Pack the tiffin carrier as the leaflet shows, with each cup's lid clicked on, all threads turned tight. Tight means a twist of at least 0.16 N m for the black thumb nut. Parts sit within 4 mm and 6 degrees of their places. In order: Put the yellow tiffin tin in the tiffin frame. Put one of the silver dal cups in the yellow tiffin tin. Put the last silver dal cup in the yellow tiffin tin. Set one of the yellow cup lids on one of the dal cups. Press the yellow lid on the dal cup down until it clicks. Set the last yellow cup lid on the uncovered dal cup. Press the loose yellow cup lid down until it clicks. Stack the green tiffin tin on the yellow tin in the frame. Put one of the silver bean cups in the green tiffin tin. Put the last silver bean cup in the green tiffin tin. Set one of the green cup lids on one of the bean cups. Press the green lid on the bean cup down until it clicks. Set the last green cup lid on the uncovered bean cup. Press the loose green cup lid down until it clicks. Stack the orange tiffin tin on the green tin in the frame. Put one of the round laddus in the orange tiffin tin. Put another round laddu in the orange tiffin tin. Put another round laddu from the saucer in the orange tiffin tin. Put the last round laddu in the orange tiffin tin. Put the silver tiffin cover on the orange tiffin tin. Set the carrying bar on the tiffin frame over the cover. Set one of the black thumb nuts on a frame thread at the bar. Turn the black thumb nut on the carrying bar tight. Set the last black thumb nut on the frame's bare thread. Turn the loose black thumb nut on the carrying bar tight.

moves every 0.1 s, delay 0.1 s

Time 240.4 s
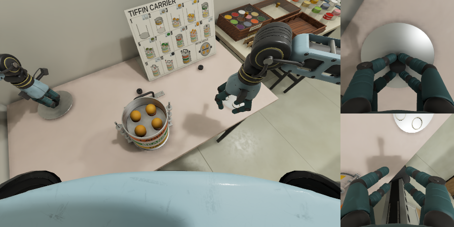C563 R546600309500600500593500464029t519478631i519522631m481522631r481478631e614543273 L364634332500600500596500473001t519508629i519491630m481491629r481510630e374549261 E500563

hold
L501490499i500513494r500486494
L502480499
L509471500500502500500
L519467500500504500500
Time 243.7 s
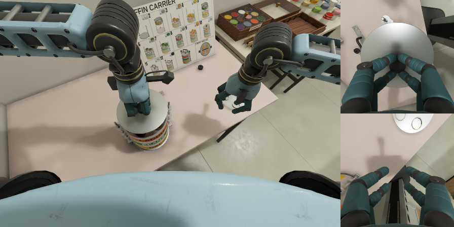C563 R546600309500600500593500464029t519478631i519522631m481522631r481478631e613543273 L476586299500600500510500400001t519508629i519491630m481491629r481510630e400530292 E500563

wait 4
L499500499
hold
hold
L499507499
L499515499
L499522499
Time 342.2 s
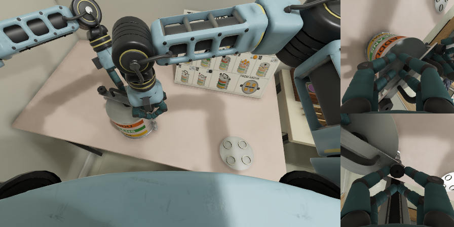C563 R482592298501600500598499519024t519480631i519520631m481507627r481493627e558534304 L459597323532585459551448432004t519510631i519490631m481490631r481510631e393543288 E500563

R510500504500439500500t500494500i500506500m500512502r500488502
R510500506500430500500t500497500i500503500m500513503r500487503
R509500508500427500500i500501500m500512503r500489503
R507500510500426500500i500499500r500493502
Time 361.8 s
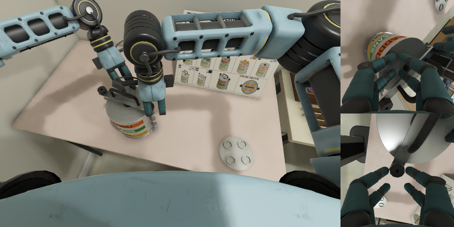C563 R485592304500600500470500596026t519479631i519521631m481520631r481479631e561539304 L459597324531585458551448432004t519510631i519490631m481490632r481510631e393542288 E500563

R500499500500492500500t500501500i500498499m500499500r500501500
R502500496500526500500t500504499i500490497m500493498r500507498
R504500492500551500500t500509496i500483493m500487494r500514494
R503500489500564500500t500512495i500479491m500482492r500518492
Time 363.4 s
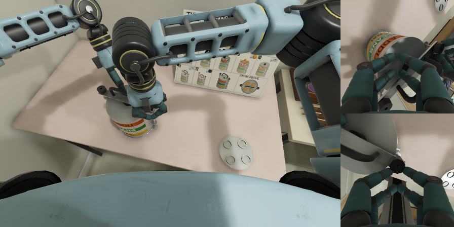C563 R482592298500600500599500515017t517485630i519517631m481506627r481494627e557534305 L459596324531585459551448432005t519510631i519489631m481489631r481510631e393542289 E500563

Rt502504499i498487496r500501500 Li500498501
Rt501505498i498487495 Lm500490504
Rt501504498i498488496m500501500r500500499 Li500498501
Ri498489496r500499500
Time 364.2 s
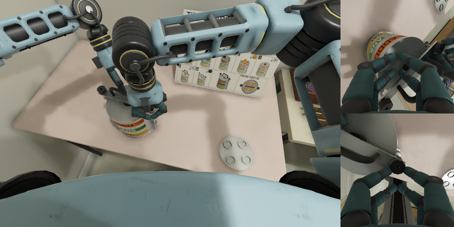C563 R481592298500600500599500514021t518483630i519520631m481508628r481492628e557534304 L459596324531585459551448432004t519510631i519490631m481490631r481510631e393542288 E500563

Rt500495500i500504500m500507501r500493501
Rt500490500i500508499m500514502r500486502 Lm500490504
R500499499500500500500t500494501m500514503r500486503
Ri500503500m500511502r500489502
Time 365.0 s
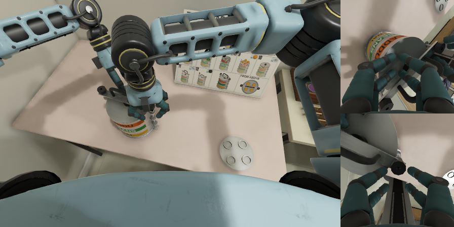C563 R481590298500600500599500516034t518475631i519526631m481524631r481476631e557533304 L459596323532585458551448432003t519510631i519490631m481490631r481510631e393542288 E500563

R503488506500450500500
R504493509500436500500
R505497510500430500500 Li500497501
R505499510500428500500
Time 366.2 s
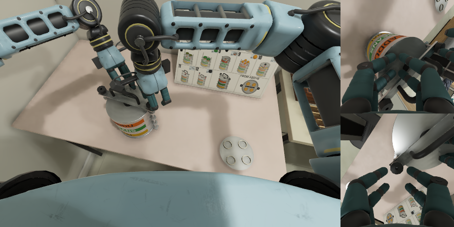C563 R485589307500600500441500580034t518475631i519525631m481524631r481476631e561540304 L459596323532585459551448432003t519510631i519490631m481490631r481510631e393542288 E500563

hold
hold
Li500497501
hold
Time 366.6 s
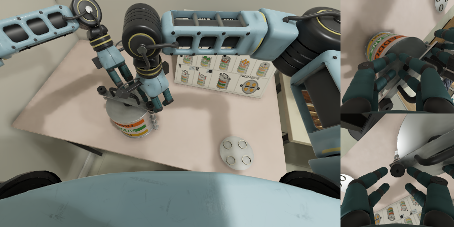C563 R485591307500600500434500575034t518475631i519525631m481524631r481476631e561541304 L459596323532585459551448432003t519510631i519490631m481490631r481510631e393542288 E500563

Ri500499500r500501500
R502500497500513500500t500510500i500489500m500491500r500505500 Lm500488504
R504501494500534500500 L500504498i500496501
R504501493500540500500t500504500i500495500m500496500r500505500 L500505498
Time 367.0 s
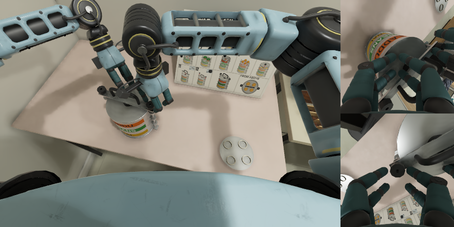C563 R485592307500600500439500580025t518480631i519521631m481520631r481478631e561541304 L459596323532585459551448432003t519510631i519490631m481490631r481510631e393542288 E500563

Rt500499500i500501499m500496500r500505500 L500506498
Rt501501500i500497499m500500501r500503500
R500500499500502500500t501517493i500473488m500478490r500522490
Rt500530484i500455473m500461474r500539474
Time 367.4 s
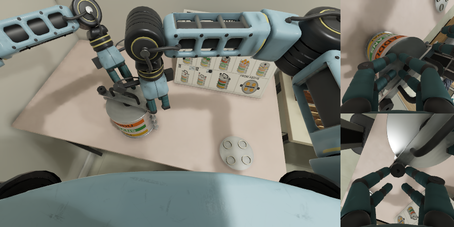C563 R486592305500600500466500594025t518481631i519521631m481516631r481484631e562541304 L459597324531585458551448432003t519510631i519491631m481491631r481510631e393542288 E500563

R500500500500497500500t500536476i500449458m500457461r500543462 Li500495502
R500500500500497500500t500531482i500454467m500470476r500530476 L501505497i500494502m500486505
R500499500500496500500t500532481i500452464m500469474r500531475
R500499498500507500500 Lm500485505
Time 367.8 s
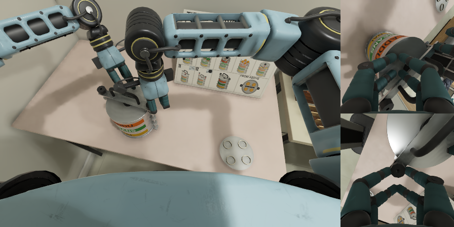C563 R486592306500600500464500593020t519483630i519519631m481504626r481495626e561541304 L459597324531585458551448432002t519510631i519491631m481491631r481510631e393542288 E500563

R500499496500523500500 Li500494502
R501499493500539500500t500531482i500452465m500470475 Li500493502
R501499492500547500500 Lm500484505
R501499491500550500500t501528485i500456470m500473480r500527480e501493499
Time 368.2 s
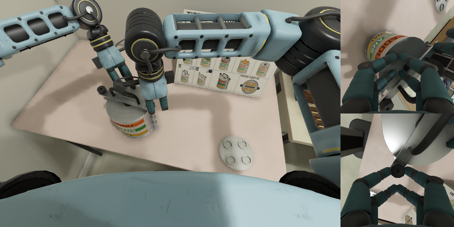C563 R486592304501600500489500599019t518483630i519519631m481504626r481495626e562540304 L459597324531585459551448432003t519510631i519491630m481491631r481510631e393542288 E500563

R499499491500551500500t501530482i500454466m500470476r500530476e499494500 Le501500500
R498499492500552500500t501530483r500530477 Li500493503
R496499492500552501500 Li500492503m500483505
R493500494500552501500i500456468m500471476
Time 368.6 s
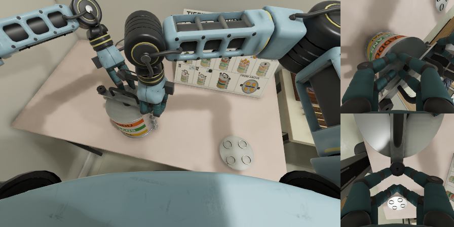C563 R486592302501600500537500593017t517484630i519517631m481504626r481495626e561539304 L459596324531585458551448432003t519510631i519490631m481491631r481510631e392542288 E500563

R491500496500552500500t502528485i500458471m500472478r500528479
R490500499501542500500t501511495i500480490m500485491r500515491
R490500502501526500500t500492503i500508503m500501500r500499500
Rt500484505i500515504m500508501r500492501 Li500494502
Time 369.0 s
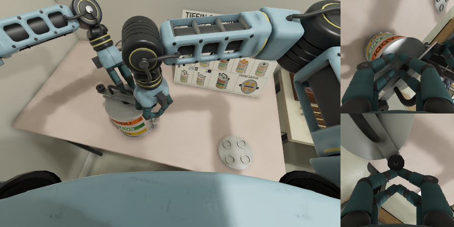C563 R484592300501600500583499555000t517495625i519507627m481504626r481494626e559538305 L459596324531586459551448432004t519510631i519489631m481490631r481509631e392542289 E500563

R494500503t501476505i500521504m500516503r500485503
Rt501477504i500519502m500517504r500485504 Li500494502m500484504
Rt501488501i500513500m500514503r500488503 Li500493503
Rt501500500i500502500m500508502r500492502
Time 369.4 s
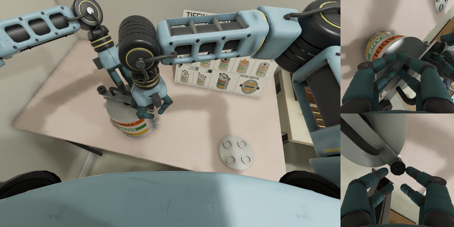C563 R484592300501600500587499550042t518470631i519528631m481519629r481481630e559538305 L460597324532585458551448432002t519510631i519492630m481493630r481510631e393542288 E500563

Rt501505500i500497500m500505501 Li500491504m500481505
Ri500495500 Li500490504m500480505
Rt500503500 Lm500480505
Rt500501500r500499500 Lm500480505
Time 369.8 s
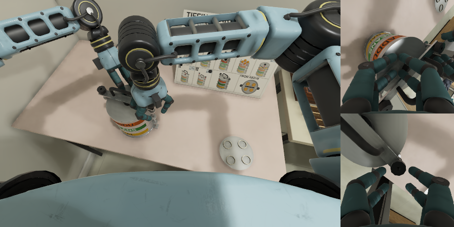C563 R484592300500600500587499550038t519473631i519527631m481525631r481475631e559538305 L459597324532585459551448432002t519510631i519492631m481492630r481510631e393542288 E500563

Li500490503m500479505
Li500489503
Lm500479505
Lm500479505
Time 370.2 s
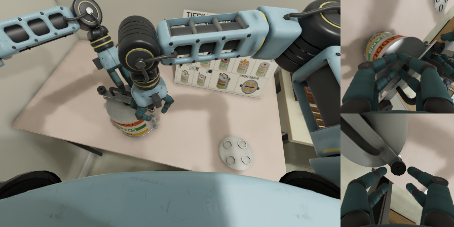C563 R484592300500600500587500550037t519474631i519527631m481526631r481474631e559538305 L459597324532585459551448432002t519510631i519491631m481491631r481510631e393542288 E500563

Li500489504m500478505
hold
Li500488504
R499500500 Lm500478505
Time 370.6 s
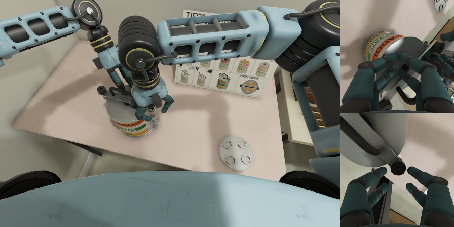C563 R484592300500600500587500550037t519474631i519527631m481526631r481474631e559538305 L459597324532585458551448432003t519510631i519491631m481491631r481510631e393542288 E500563

R498500500
Lm500478505
R499500500 Lm500477505
hold
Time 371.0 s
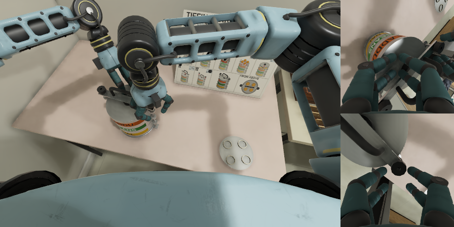C563 R483592300500600500586499550037t519474631i519527631m481526631r481474631e559538305 L459597324532585459551448432003t519510631i519491631m481491631r481510631e393542288 E500563

Li500487503
hold
hold
Lm500477505
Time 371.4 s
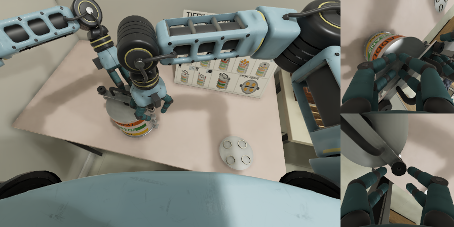C563 R483592300500600500586500550037t519474631i519527631m481526631r481474631e559538305 L459597324532585458551448432004t519510631i519490631m481491631r481510631e393542289 E500563

Li500488504
hold
R500499500 L499505499
R500493500 L499498499501500501500m500476505
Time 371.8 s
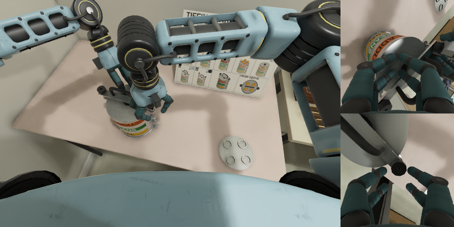C563 R483592300500600500586500550037t519474631i519527631m481526631r481474631e559538305 L459597324532585458551448432004t519510631i519490631m481490631r481510631e393542289 E500563

R500486500t500494500i500505500m500506500r500494500 L498489500502500502500t500506500i500481503m500470504r500506500
R502480500t500488500i500512500m500512500r500488500 L493483503503500503500t500513500i500473501m500462501r500513500
R505478499i500511500 L486481507503500503500i500475499m500465498
R515480498m500508500r500492500 L474482514505500504500i500493498m500473497
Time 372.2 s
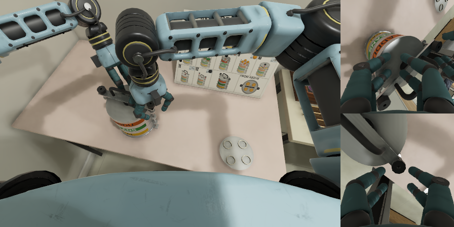C563 R484588300500600500587500550051t519466631i519533631m481532631r481468631e560535304 L458593324530587460552450431031t519518631i519471633m481469634r481517631e392540287 E500563

R526483498 L464483521507500505500i500507498m500490497r500504500
R540486498 L457484525509500507500i500512499m500516500
R551488498 L454486526510500508500m500523500
R558489497 L453488523510500508500m500521500
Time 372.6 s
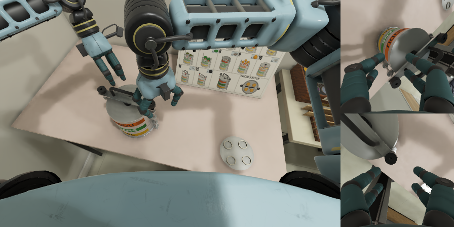C563 R492582300500600500586500550060t519462631i519538631m481538631r481462631e571534302 L447588331525591467555458427033t519523631i519473631m481460632r481523631e390538285 E500563

R561490497 L452489518510500508500
R559491497 L451489511511500508500m500506499e487492485
R553492497 L450488503511500509500i500501500
R543494497 L450488493511500509500m500502500
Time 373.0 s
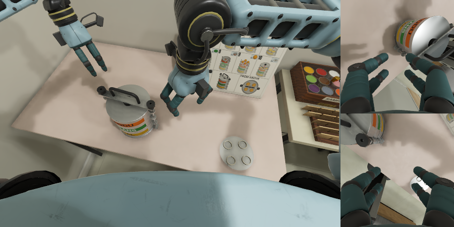C563 R511579299499600501586500550060t519462631i519538631m481538631r481462631e589534295 L431585337518596478558471423031t519523631i519476631m481476631r481523631e385535280 E500563

R532496498 L451489484511500509500
R520498499 L452489475510500508500
R510499499 L452489468510500508500
L453489463509500508500
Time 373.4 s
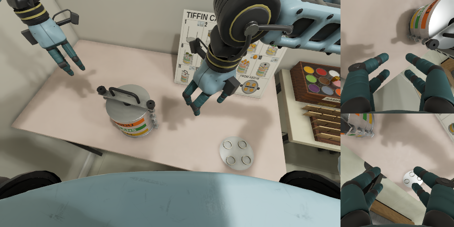C563 R521578299500600500587500550060t519462631i519538631m481538631r481462631e596535291 L414581333509599490560487421030t519523631i519477631m481477631r481523631e377536267 E500563

L455490461508500507500
L463491466506500506500
L472493473504500504500
L483496484
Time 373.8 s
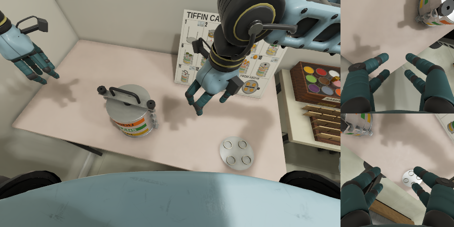C563 R521577299500600500587500550060t519462631i519538631m481538631r481462631e596535291 L400578322502600499560498420030t519523631i519477631m481477631r481523631e371540251 E500563

L492498492
hold
hold
hold
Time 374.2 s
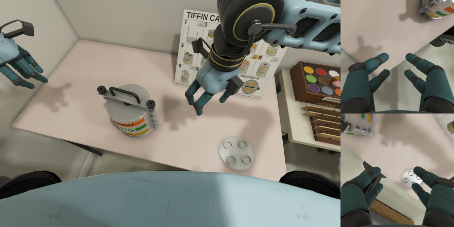C563 R521578299501600500587499550060t519462631i519538631m481538631r481462631e596535291 L397578319500600500560500420030t519523631i519477631m481477631r481523631e370540249 E500563

hold
hold
hold
R502499498
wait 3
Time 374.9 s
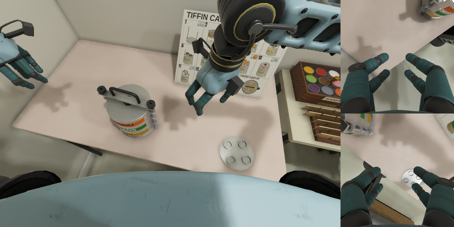C563 R522577299501600500586499550060t519462631i519538631m481538631r481462631e596535291 L397577319500600500560500420030t519523631i519477631m481477631r481523631e370540249 E500563

hold
hold
hold
hold
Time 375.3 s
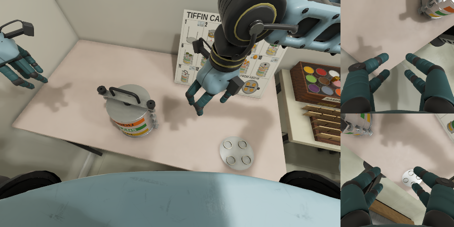C563 R522577299501600500586499550060t519462631i519538631m481538631r481462631e596535291 L397578319500600500560500420030t519523631i519477631m481477631r481523631e370540249 E500563

R501500499
hold
hold
hold
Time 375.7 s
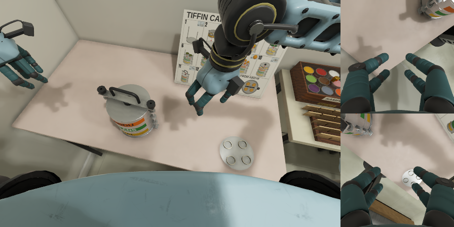C563 R522577299501600500587499550060t519462631i519538631m481538631r481462631e596535291 L397577319500600500560500420030t519523631i519477631m481477631r481523631e370540249 E500563

done
